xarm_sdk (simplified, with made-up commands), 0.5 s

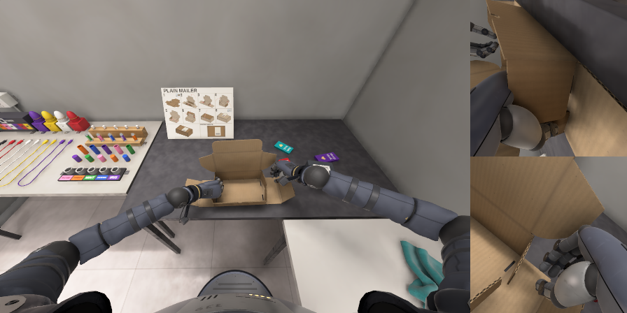R 524 -180 89, 10 18 -98, 95 27 15, 9, tips 15 35 124, 21 59 125, 4 59 125, -12 60 122, -28 62 109. L 519 90 28, 77 -4 -63, 9 99 5, 0, tips 11 -37 124, 21 -49 125, 5 -49 124, -12 -47 121, -27 -49 110. Base. Head 0 48. Camera 126 -1 672, 67 0 -74, 0 -100 0
right.set_servo_cartesian([524.1, -179.7, 89.1, 171.3, -8.1, 107.4])
right.set_gripper_position(82)
right.move_thumb(15.2, 35.0, 124.3)
right.move_index(21.0, 59.2, 125.2)
right.move_middle(3.9, 59.2, 125.0)
right.move_ring(-12.2, 59.9, 122.0)
right.move_little(-27.7, 61.8, 109.0)
left.set_servo_cartesian([518.5, 89.8, 28.4, 175.5, 50.6, 171.3])
left.set_gripper_position(0)
left.move_thumb(10.7, -36.6, 124.0)
left.move_index(21.0, -49.2, 125.3)
left.move_middle(5.5, -48.6, 124.3)
left.move_ring(-12.2, -46.9, 120.6)
left.move_little(-27.5, -49.1, 109.6)
base.move(0.0, 0.0, 0.0)
head.move(-0.1, 48.0)

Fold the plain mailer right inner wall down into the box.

right.set_servo_cartesian([519.8, -146.5, 59.5, 178.8, -4.2, 96.6])
right.set_gripper_position(83)
right.move_thumb(15.3, 34.8, 124.4)
right.move_index(21.0, 58.9, 125.1)
right.move_middle(3.9, 59.3, 125.0)
right.move_little(-27.7, 61.7, 109.0)
left.set_servo_cartesian([518.5, 92.4, 15.2, 175.1, 50.3, 170.6])
left.move_thumb(17.8, -71.4, 107.2)
left.move_index(18.7, -29.7, 115.5)
left.move_middle(5.0, -41.9, 120.1)
left.move_ring(-11.1, -43.7, 119.8)
left.move_little(-27.4, -49.1, 109.6)
